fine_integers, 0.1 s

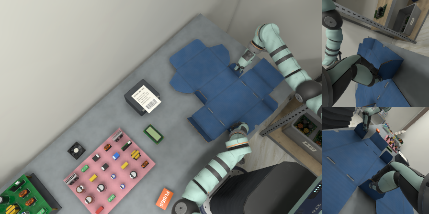R 541 -338 66, -3 0 -100, 8 100 0, 0, tips 12 33 104, 18 42 105, 2 43 104. L 377 -102 63, 41 -4 -91, 8 100 -1, 0, tips 13 -31 104, 18 -40 105, 3 -41 104. Base. Camera 393 304 1096, 25 -23 -94, -69 -73 0
54088,-33828,6586,-1232,-31051,28,0,1234,3284,10368,1771,4185,10541,208,4280,10406,37706,-10156,6342,1052,27150,-315,0,1261,-3125,10419,1776,-4040,10495,331,-4068,10356,0,0,0

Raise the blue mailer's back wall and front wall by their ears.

53467,-33845,6299,-1270,-31947,63,0,1721,6151,8730,1501,1925,9335,455,3590,9921,38743,-10191,6137,1119,28471,-172,0,1672,-6298,8679,1441,-1898,9255,437,-3277,9887,0,10,0
